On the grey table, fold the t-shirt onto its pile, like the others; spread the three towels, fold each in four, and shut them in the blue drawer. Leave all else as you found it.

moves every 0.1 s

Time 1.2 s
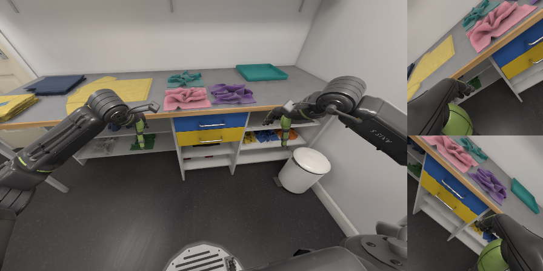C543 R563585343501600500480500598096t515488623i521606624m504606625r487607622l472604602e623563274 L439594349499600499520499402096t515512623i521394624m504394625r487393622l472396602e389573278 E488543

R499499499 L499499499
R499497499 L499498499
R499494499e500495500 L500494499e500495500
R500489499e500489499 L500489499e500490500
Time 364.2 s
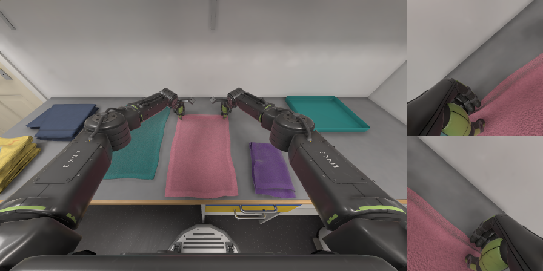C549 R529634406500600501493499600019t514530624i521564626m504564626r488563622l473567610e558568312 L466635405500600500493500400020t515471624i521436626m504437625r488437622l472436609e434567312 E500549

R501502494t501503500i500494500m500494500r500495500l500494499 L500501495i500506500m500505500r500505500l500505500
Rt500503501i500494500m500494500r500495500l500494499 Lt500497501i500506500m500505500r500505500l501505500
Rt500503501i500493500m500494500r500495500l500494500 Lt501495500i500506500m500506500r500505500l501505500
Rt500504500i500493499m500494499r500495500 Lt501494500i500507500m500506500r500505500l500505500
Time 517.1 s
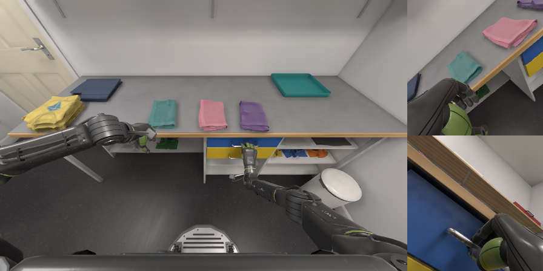C549 R557665373499531595499405531000t515541623i521551626m503546623r487549622l472557609e575616277 L443612334500600500491500400045t515483624i521424626m504423626r488423621l472421609e374563271 E500549

hold
hold
Rm502495497r502492496l501497499
hold
hold
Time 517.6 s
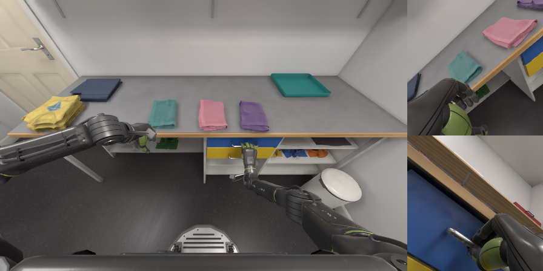C549 R557665373499531595499405531000t515541623i521551626m505546623r487548622l472556609e575616277 L443612334500600500491500400045t515483624i521424626m504423626r488423621l472421609e374563271 E500549

R500500493
R500500489
R500500485
R500500482
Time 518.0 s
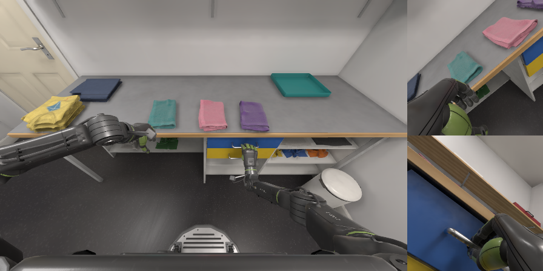C549 R557665370499531595499405531000t516541623i521551626m505546623r487548622l472556609e577615275 L443612334500600500491500400045t515483624i521424626m504423626r488423621l472421609e373563271 E500549

R500500480
R500500480
R500501480
R500501480t505539477i497474487r503491495l502497499e510499493
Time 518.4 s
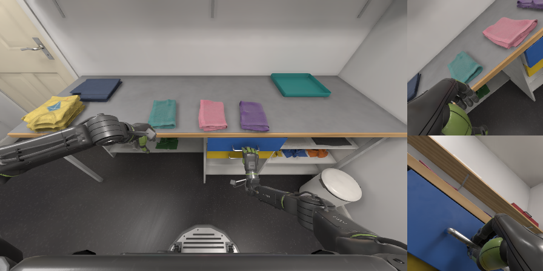C549 R557665364499531595499405531000t516541623i521551626m505546623r487548622l472557609e582616272 L443612334500600500491500400045t515483624i521424626m504423626r488423621l472421609e373563271 E500549

R500501480
R500501482
R500501483
R500501485i497472486r501492495
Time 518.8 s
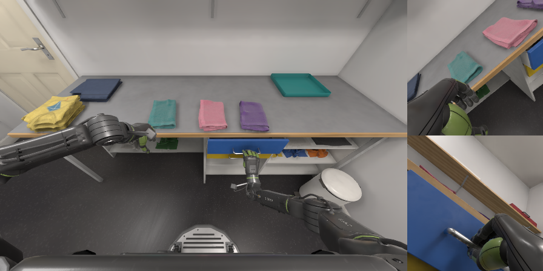C549 R557665360499531595499405531000t516541623i521552626m505546623r488548622l473557609e586615270 L443612334500600500491500400045t515483624i521424626m504423626r488423621l472421609e373563271 E500549

R500501488
hold
hold
hold
R500501488
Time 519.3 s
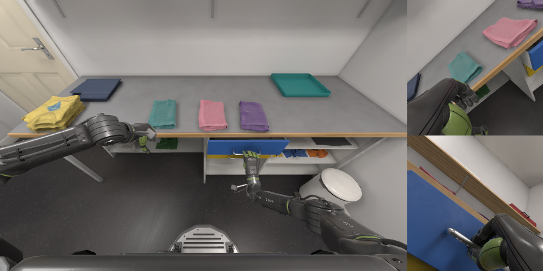C549 R557665359499531595500405531000t515541623i521552626m505546623r487548622l473557609e587615269 L443612334500600500491500400045t515483624i521424626m504423626r488423621l472421609e373563271 E500549

R500501483
R500501479
R501501478
R501501477
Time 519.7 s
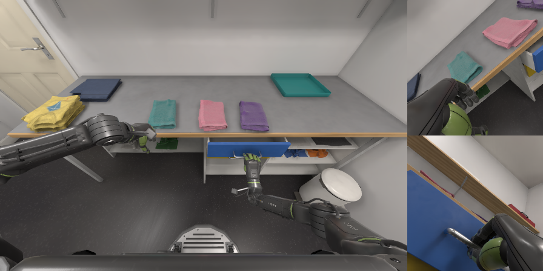C549 R557665353499531595500405531000t515541623i521551626m505546623r487548622l473557609e590615266 L443612334500600500491500400045t515483624i521424626m504423626r488423621l472421609e373563271 E500549

R501501476
R501501474
R501501473
R501501472
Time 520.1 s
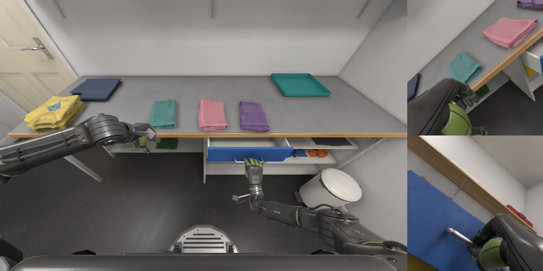C549 R557665345499531595500405531000t516541623i521551626m505546623r487548622l473557609e593615262 L443612334500600500491500400045t515483624i521424626m504423626r488423621l472421609e373563271 E500549

R501501471
R501501471
R501501471t505538478i497474487m500495498r502491495
R501501471
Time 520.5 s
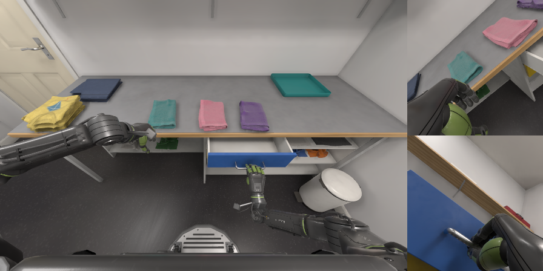C549 R557665336499531595500405531000t516541623i521551626m505546623r487548622l473557609e596614257 L443612334500600500491500400045t515483624i521424626m504423626r488423621l472421609e373563271 E500549

R501500472
R501500472
R501501473
R501501473e504499492
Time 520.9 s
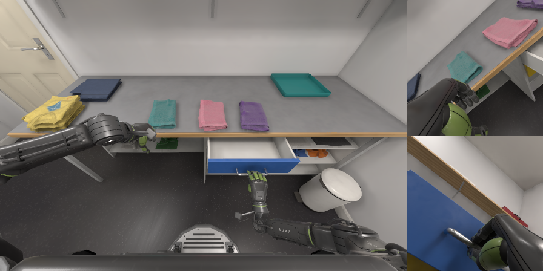C549 R557665327499531595500405531000t516540623i521551626m505546624r487548622l473557609e599614253 L443612334500600500491500400045t515483624i521424626m504423626r488423621l472421609e373563271 E500549

R501500474
R501500476
R501501477
R502500479
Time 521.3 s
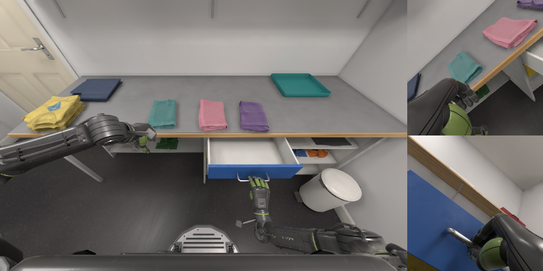C549 R557665319499531595500405531000t516540623i521551626m505546624r487548622l473557609e600614251 L443612334500600500491500400045t515483624i521424626m504423626r488423621l472421609e373564271 E500549

R502500480
hold
R501500491
hold
hold
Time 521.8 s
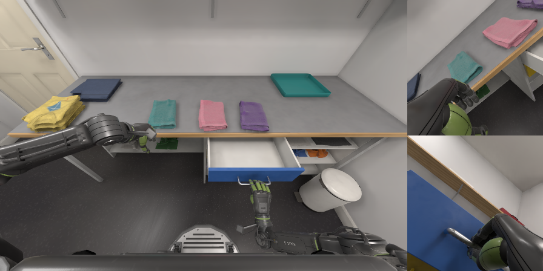C549 R557665316499531595500405531000t516540623i521551626m505546624r487548622l473556609e601614249 L443612335500600500491500400045t515483624i521424626m504423626r488423621l472421609e374564271 E500549

R502500486
R502500479t504537478m500496497r502490494l501496499
R501500475
R501500476
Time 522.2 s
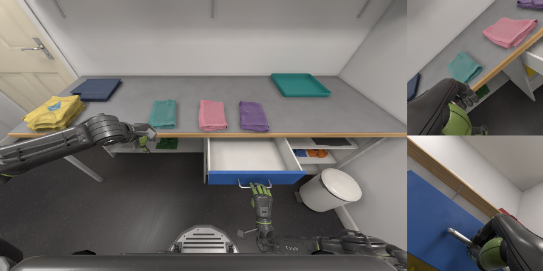C549 R557665311499531595500405531000t515540623i521551626m504546623r486548621l472556609e602614247 L443612334500600500491500400045t515483624i521424626m504423626r488423621l472421609e374564271 E500549

R502500480r504489494
R502500485
Rr502491495l502496498
Rt504537479r497496496
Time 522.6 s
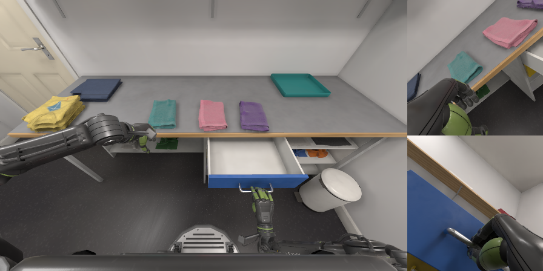C549 R557665307499531595500405531000t516540623i521551626m505546623r492548621l473556609e602614245 L443612335500600500491500400045t515483624i521424626m504423626r488423621l472421609e374564271 E500549

R501500496
R502500498i497475487r500493495
hold
hold
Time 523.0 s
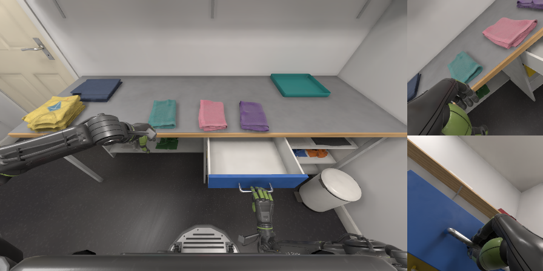C548 R557665308499531595500405531000t515541623i521550626m504546623r489549620l473556609e602614246 L443612335500600500491500400045t515483624i521424626m504423626r488423621l472421609e374564272 E500549

Ri497476488m501493496r500494496l501497499
hold
Rt503529486i498482492m500495497r500496498
Rt500510496i499493497m499498499r501499500l500499500
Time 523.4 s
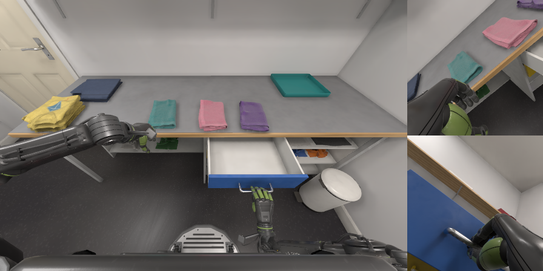C548 R557665308499531595500405531000t516540623i521551626m505545623r488549620l473556609e602614246 L443612335500600500491500400045t515483624i521424626m504423626r488423621l472421609e374564272 E500549

Rt500499500i500500499m499501500r501501500l500501500
Rt500497500i500503500m500504500r501503500l500503500
Rt500495500i500505500m500506500r501505500
Rt499482500i500518500m500519501r499519500l499513500
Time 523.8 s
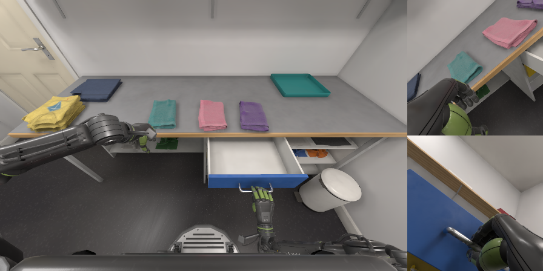C548 R557665307499531595500405531002t516536623i521555626m505551623r489554621l473559609e602614245 L443612335500600500491500400045t515483624i521424626m504423626r488423621l472421609e373564272 E500549

Rt499476501i500520500m500533501r500528500l499519501
Rt499483501i500520500m500525501r499520500l499514501
Ri500511500m500513501r500511500l500510500
Rr499502501
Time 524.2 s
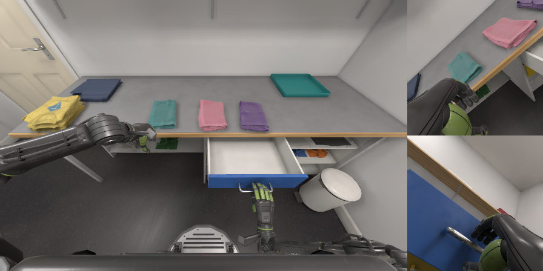C548 R558665307499531595500405531046t515516624i521577626m504578625r488578621l472577610e602614245 L443612335500600500491500400045t515483624i521424626m504423626r488423621l472421609e373564272 E500549

R500499500m500499501
hold
Rl500501500
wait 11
R500499494499500500500
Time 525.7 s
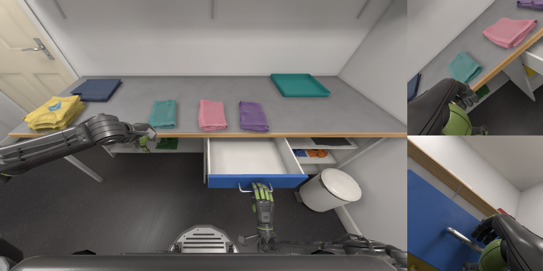C548 R557665307500531595500405531046t515516625i521577626m504577625r487578622l472580609e602614245 L443612335500600500491500400045t515483624i521424626m504423626r488423621l472421609e373564272 E500549

R501498487498500500500
R501496484497500500500
R501496484497500500500
R501495485497500500500
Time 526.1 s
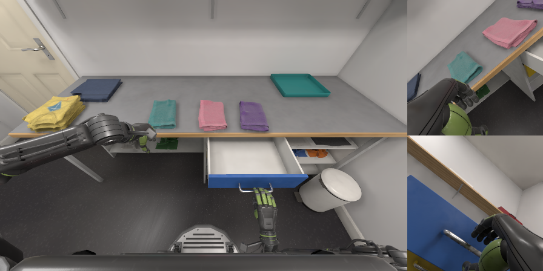C548 R558664300500535593500407535046t515516625i521577626m504577625r487578622l472580609e604612243 L443612335500600500491500400045t515483624i521424626m504423626r488423621l472421609e373564272 E500549

R502495487496500500500
R501494491495500500500
R501493494494500500500
R502491498490500500500e515484503
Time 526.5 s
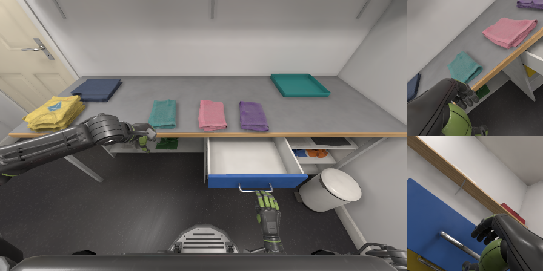C548 R558661297500544590500410544046t515516625i521577626m504577625r487578622l472580609e609608241 L443612335500600500491500400045t515483624i521424626m504423626r488423621l472421609e373564272 E500549

R504489501486500500500
R506488502484500500500
R508487502483500500500
R509484503483499500500
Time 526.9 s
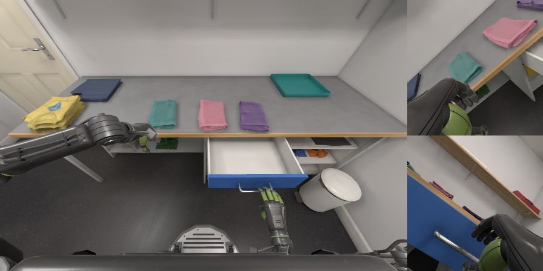C548 R561657297500565576500424565046t515516625i521577626m504577625r487578622l472580609e618597242 L443612335500600500491500400045t515483624i521424626m504423626r488423621l472421609e373564272 E500549

R509483504482499500500
R508483503482500500500
R506483503482500500500
R503482504482500500500
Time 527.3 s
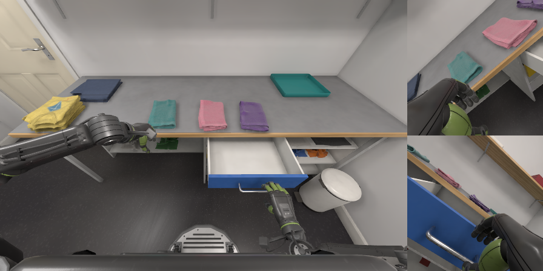C548 R564650298500584555500445584046t515516625i521577626m504577625r487578622l472580609e626582242 L443612335500600500491500400045t515483624i521424626m504423626r488423621l472421609e373564272 E500549

R500482506482500500500
R499482509482500500500
R498481512482500500500
R497481514481500500500
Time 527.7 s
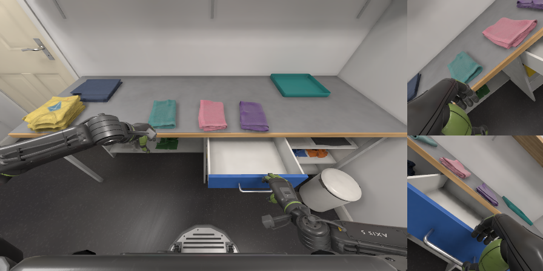C548 R564643301500596530500470596046t515516625i521577626m504577625r487578622l472580609e629571243 L443612335500600500491500400045t515483624i521424626m504423626r488423621l472421609e373564272 E500549

R497481515481500500500
R496481516482500500500
R495481518484500500500
R493482520489500500500
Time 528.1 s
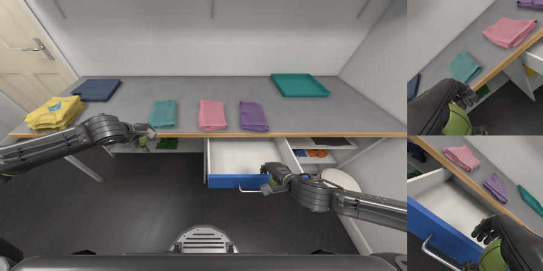C548 R562635309500600505499495600046t515516625i521577626m504577625r487578622l472580609e629567248 L443612335500600500491500400045t515483624i521424626m504423626r488423621l472421609e373564272 E500549

R491483522494500500500
R490484527496500500500
R488484532497501500500e490508531
R486484536498501501500
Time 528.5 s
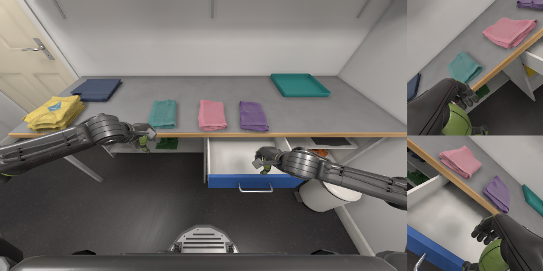C548 R557628321500600499500501600046t515516625i521577626m504577625r487578622l472580609e626571259 L443612335500600500491500400045t515483624i521424626m504423626r488423621l472421609e373564272 E500549

R485484537498500500500
R485485537498500500500
R486485537498500500500
R486486536
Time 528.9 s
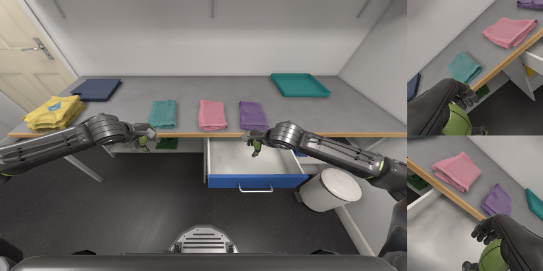C549 R551622338500600495500505600046t515516625i521577626m504577625r487578622l472580609e618574274 L443612335500600500491500400045t515483624i521424626m504423626r488423621l472421609e373564272 E500549

R487488531499500500500
R492492518
R498497505
R501499499
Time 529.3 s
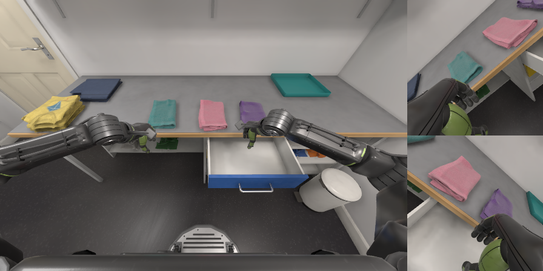C549 R548619345500600495500505600046t515516625i521577626m504577625r487578622l472580609e613575281 L443612335500600500491500400045t515483624i521424626m504423626r488423621l472421609e373563271 E500549

hold
hold
hold
R498500511t500501500i500499500r500499500 L504501513499499500500
R495500523499500500500 L508503528498499500500
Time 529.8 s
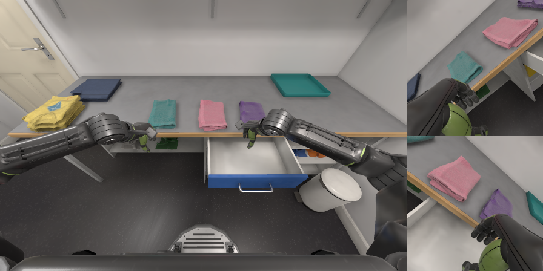C548 R548619347500600495500505600046t515516625i521577626m504577625r487578622l472580609e612575283 L444612337500600499492499400045t515483624i521424626m504423626r488423621l472421609e375564274 E500549

R493500531498500500500e482499521 L511504538497498500500
R492499535498500500500e480497522 L512505543497498500500
R491498538498500500500 L513505546497498500500
R491499539 L513505548498498500500
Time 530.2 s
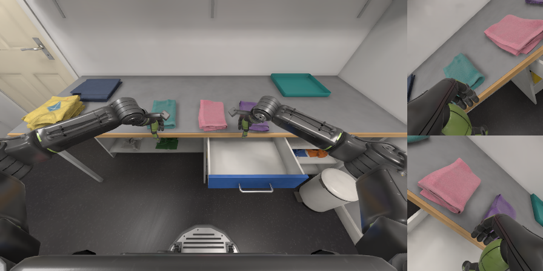C549 R544620362500600491500509600045t515517625i521577626m504577625r487577622l472580609e603575292 L449615355500600494494494400045t515483624i521424626m504423626r488423621l472421609e385567287 E500549

R490499540499500500500 L514505550498498500500
R490499540499500500500 L514505550497497500500
R491499538498500500500 L514505548497497500500e541497530
R492499535 L513504544498498500500
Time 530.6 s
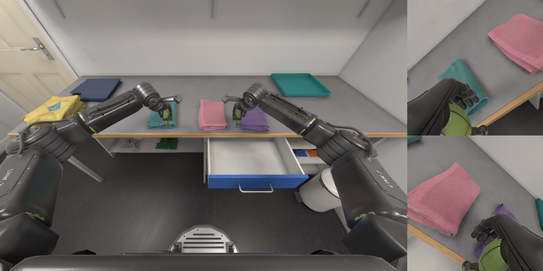C549 R540620380500599487500513599045t515517625i521577626m504577625r487577622l472580609e589573302 L455618377500599488498488401045t515483624i521424626m504423626r488423621l472421609e402567301 E500549

R493499531499500500500 L510503538499498501500
R494499525 L508503531
R497499513 L505501517500499500500
R499498503
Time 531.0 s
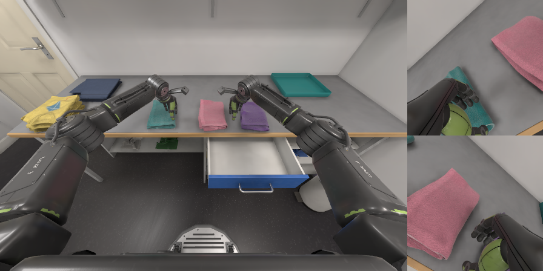C549 R538620391500599486499514599045t515517625i521577626m504577625r487577622l472580609e577571307 L459620390500599485500485401045t515483624i521424626m504423626r488423621l472421609e416566308 E500549

L500498499
hold
hold
hold
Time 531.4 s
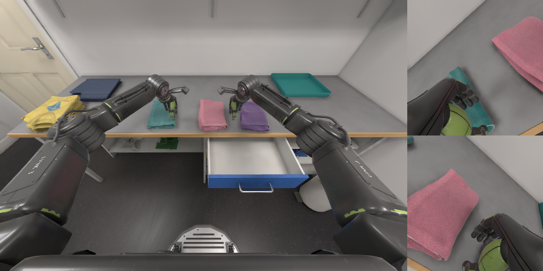C549 R538620391500599486499514599045t515517625i521577626m504577625r487577622l472580609e577571307 L459620391500599486500486401045t515483624i521424626m504423626r488423621l472421609e417566308 E500549

hold
R500499498
hold
hold
hold
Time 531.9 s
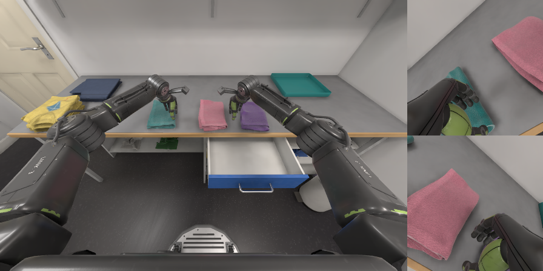C549 R537620391500599486500514599045t515517625i521577626m504577625r487577622l472580609e577571307 L459620390500599486500486401045t515483624i521424626m504423626r488423621l472421609e417566308 E500549

B503502500
B510506500
B520511500
B530516500
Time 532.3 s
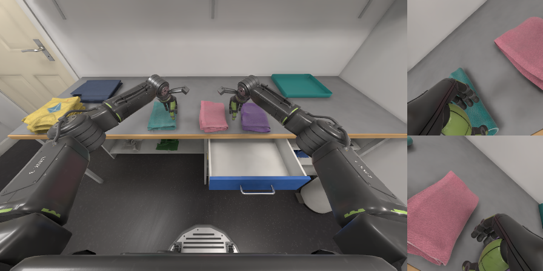C548 R537620392500599487500513599045t515517625i521577626m504577625r487577622l472580609e576571309 L458619391500599487500487401045t515483624i521424626m504423626r488423621l472421609e416567310 E500549

R497501502 B538520501
B544524501
B547526500
B548526500
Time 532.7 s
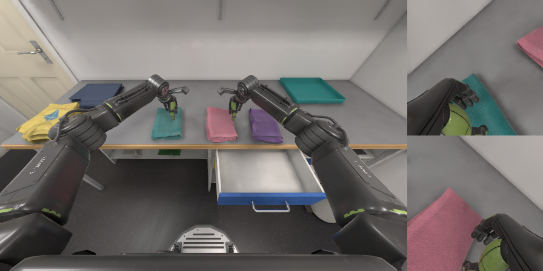C549 R537620391500599486500514599045t515517625i521577626m504577625r487577622l472580609e577571307 L459620391500599486500486401045t515483624i521424626m504423626r488423621l472421609e417566308 E500549

B546525500
B542523501
B536520501
B529515500
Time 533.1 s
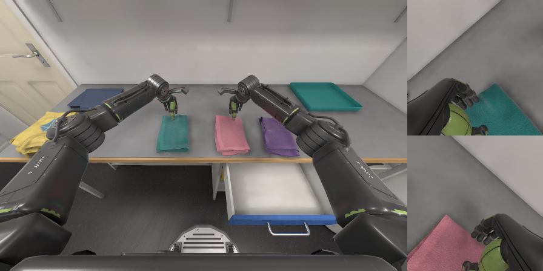C549 R538620390500599486500514599045t515517625i521577626m504577625r487577622l472580609e578571306 L459620390500599486500486401045t515483624i521424626m504423626r488423621l472421609e417566307 E500549

B519510500
B508505500
hold
hold
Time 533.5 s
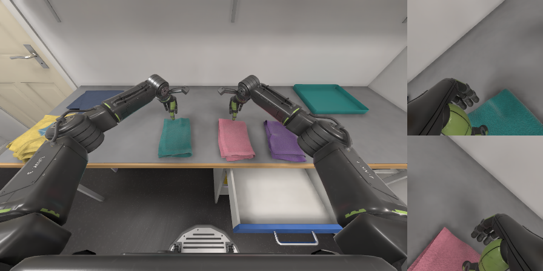C549 R538620390500599486500514599045t515517625i521577626m504577625r487577622l472580609e579571306 L459620390500599486500486401045t515483624i521424626m504423626r488423621l472421609e416566307 E500549

hold
hold
hold
hold
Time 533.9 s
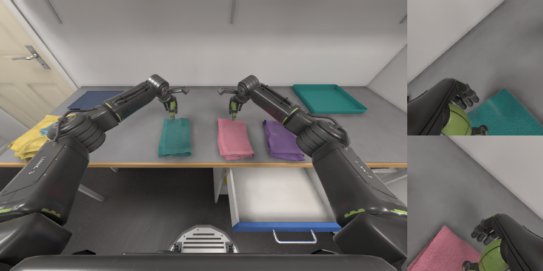C549 R537620391500599486500514599045t515517625i521577626m504577625r487577622l472580609e577571307 L459620391500599486500486401045t515483624i521424626m504423626r488423621l472421609e417566308 E500549

hold
hold
hold
R500506500500501500500
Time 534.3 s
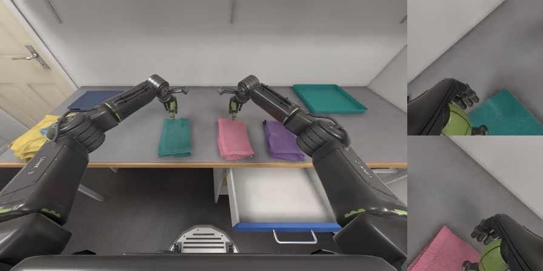C549 R537620391500599486500514599045t515517625i521577626m504577625r487577622l472580609e577571307 L459620390500599486500486401045t515483624i521424626m504423626r488423621l472421609e416566308 E500549

R501514502499501500500
R501517503498502500500
R501516503
R500515501499502500500
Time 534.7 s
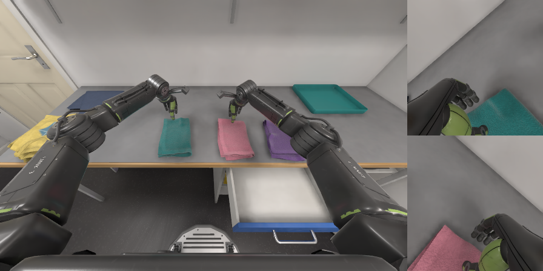C549 R538627392500599484502516599045t515517625i521577626m504577625r487577622l472580609e574574307 L459620390500599486500486401045t515483624i521424626m504423626r488423621l472421609e417566308 E500549

R501514499
R500512499
R500510499
R500507499
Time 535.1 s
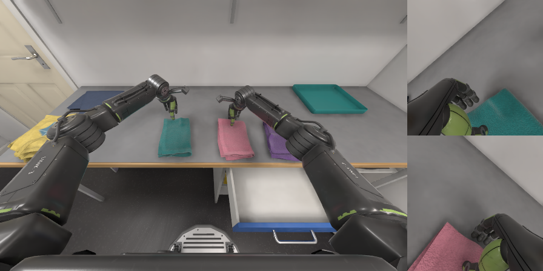C549 R538633392499599484503517599045t515517625i521577626m504577625r487577622l472580609e572576307 L459620390500599486500486401045t515483624i521424626m504423626r488423621l472421609e417566308 E500549

R500505499
R500504499
hold
R501502498t501501500
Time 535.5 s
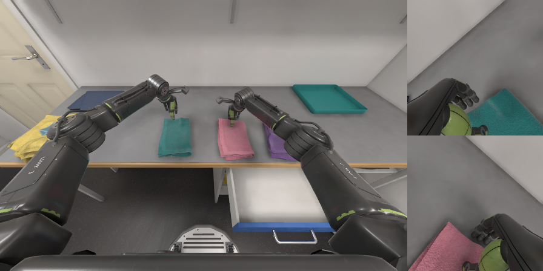C549 R538634393499599484503516599046t514516624i521576626m504577625r487577622l472580609e571577308 L459620391500599486500486401045t515483624i521424626m504423626r488423621l472421609e417566308 E500549

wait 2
Rt501505500i500494500m500495500r500494500l500496500
hold
Ri500494500m500495500r500494500l500496500
Rt500505500i500494500m500495500r500494500l500496500
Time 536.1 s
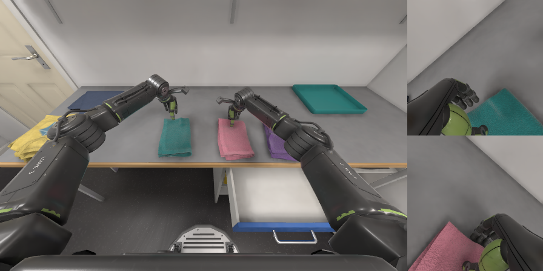C549 R538634393499599484503517599039t515517625i521571626m504572625r487571622l472576609e571577308 L459620391500599486500486401045t515483624i521424626m504423626r488423621l472421609e417566308 E500549

Rt500506500i500494500m500495500r500494500l500495500
Ri500494500m500495500r500494500
Rt501501500i500494500m499495500r500494500l500495500
Ri500494500m499495500r500494500l500495500
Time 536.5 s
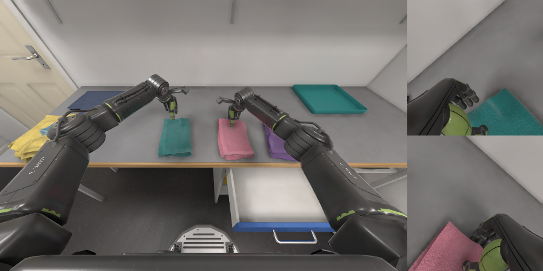C549 R538634393499599483503517599032t514518625i521564626m504566626r487564622l472571609e571577308 L459620391500599486500486401045t515483624i521424626m504423626r488423621l472421609e417566308 E500549

Ri500494500m500494500r500494500l500495500
Ri500493500m500494500r500494500l500494500
Ri500493500m500494500r500494499l500494500
Ri500493500m500494500r500494499l500494500
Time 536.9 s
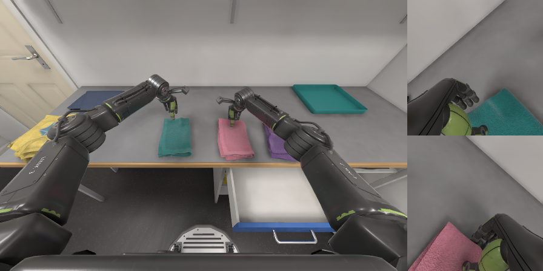C549 R538634393499599483503517599026t515517625i521556626m504559626r487557622l472563609e571577308 L459620391500599486500486401045t515483624i521424626m504423626r488423621l472421609e417566308 E500549

Ri500493499m500494500r500494500l500494500
Ri500493498m500494500r500495500l500494500
Rm500494499r500495500l500494500
Rm500494499r500495500l500494500
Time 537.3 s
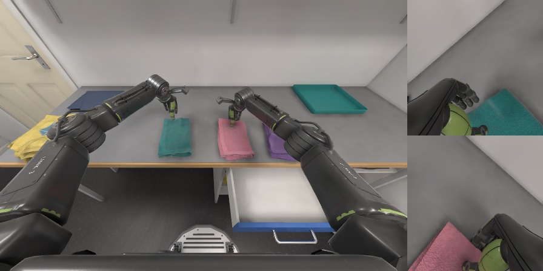C549 R538634393499599483503517599018t515517625i521547625m504552626r487550622l472556610e571577308 L459620391500599486500486401045t515483624i521424626m504423626r488423621l472421609e417566308 E500549

Rt501514498i499498499m500497498r500497500l500493500
Rt503532492i498489495m501494496
Rt505547482i497481490m501490494
Rt506547478i498480488m501489494
